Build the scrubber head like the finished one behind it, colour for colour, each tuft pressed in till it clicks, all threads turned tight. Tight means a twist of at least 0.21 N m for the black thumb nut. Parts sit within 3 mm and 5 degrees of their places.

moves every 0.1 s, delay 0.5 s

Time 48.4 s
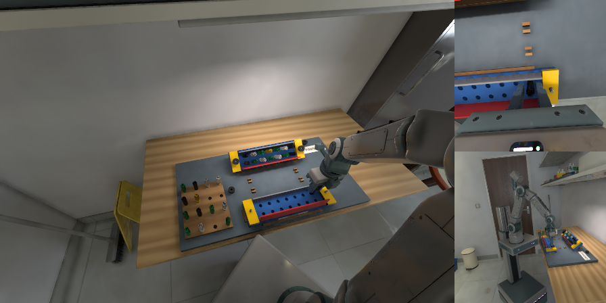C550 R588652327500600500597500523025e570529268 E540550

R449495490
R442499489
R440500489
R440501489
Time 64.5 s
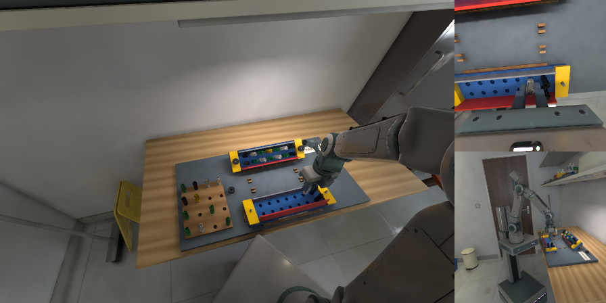C550 R579648324500600500597500523016e563526264 E540550

R500510500
R500506500
R500501500
R500500500
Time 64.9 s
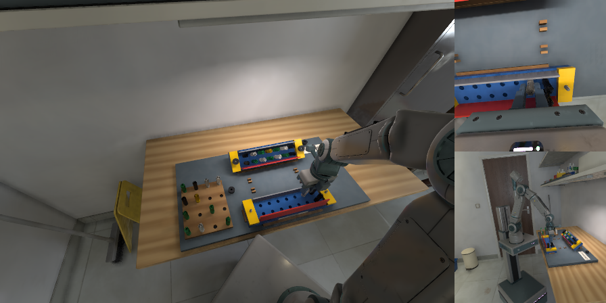C550 R579652325500600501597500523016e564527268 E540550

hold
hold
R500500500500500500510
R500500500500500500509
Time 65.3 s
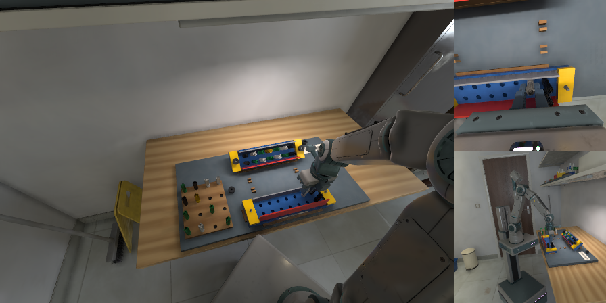C550 R579652325500600500597500523016e564527267 E540550

hold
hold
R500495500
R500486500
R498478500
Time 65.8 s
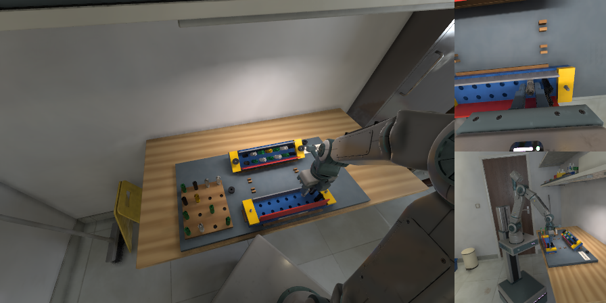C550 R579652324500600500597500523025e564527267 E540550

R495476498
R485480495
R470488489
R456495484
R449499482
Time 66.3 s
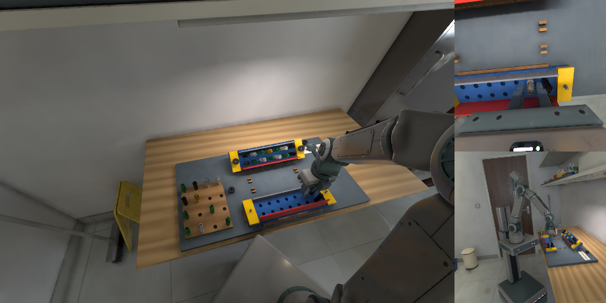C550 R579648324500600500597500523025e563526264 E540550

R447501481
R447502481
R446503481
R446503481
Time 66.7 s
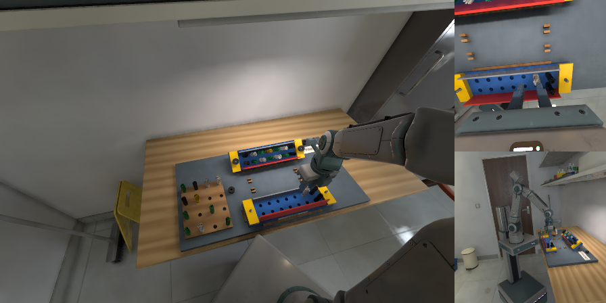C550 R568641321500600500597500523025e559523256 E540550

R446504481
R447504481
R447504481
R447504480
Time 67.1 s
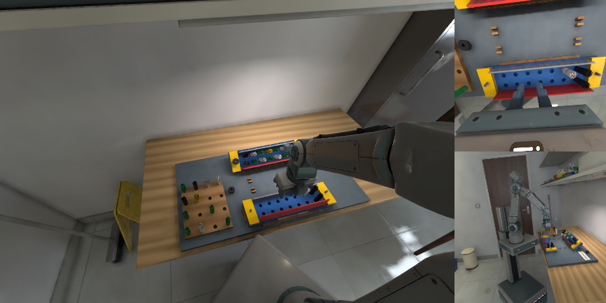C550 R550642314501600500597499523025e554522250 E540550

R450504482
R455503484
R464502488
R476502491
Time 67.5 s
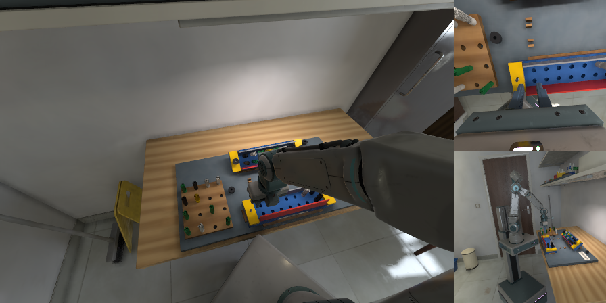C550 R528643306501600500597499523025e550522248 E540550

R487501495
hold
hold
hold
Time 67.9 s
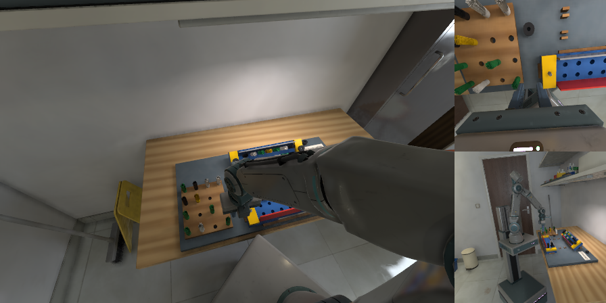C550 R507645299500600500597500523025e546522251 E540550

R500510500500499500500
R499518500
R499522500
R500517500
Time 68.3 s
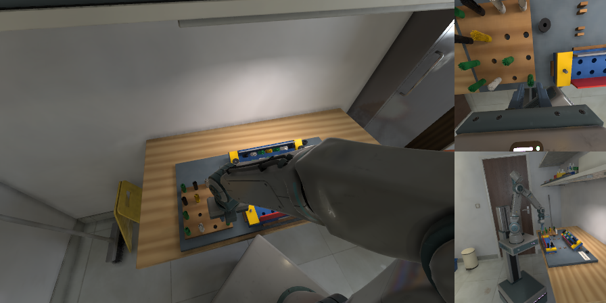C550 R504645297500600500597500523025e545523252 E540550

R501511500
R500505500
hold
R500500500
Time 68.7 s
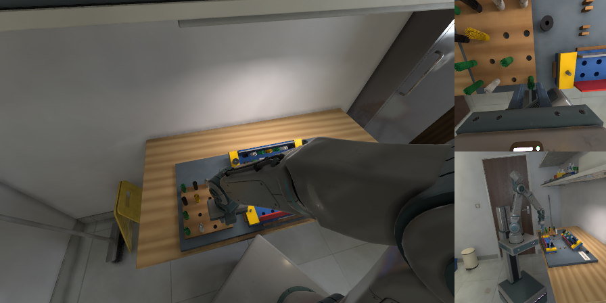C550 R504651297500600500597500524025e543524257 E540550

R500500500500500500475
hold
hold
hold
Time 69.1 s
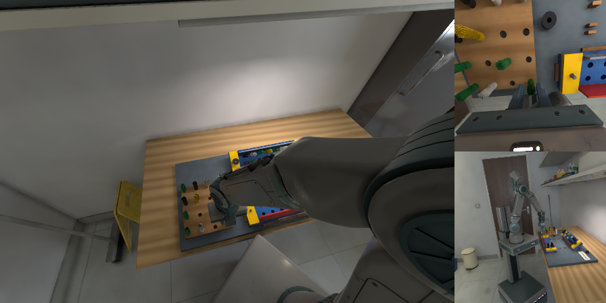C550 R504654297500600500597500524025e542525259 E540550

R500498500
R501491500
R503482500
R512474502
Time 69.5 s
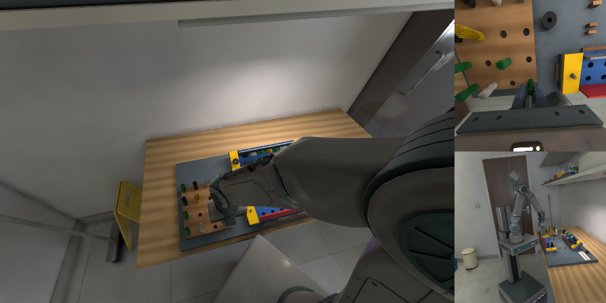C550 R504654298500600500597500524016e542525259 E540550

R522471505
R536473509
R546478511
R552484512
R553488513
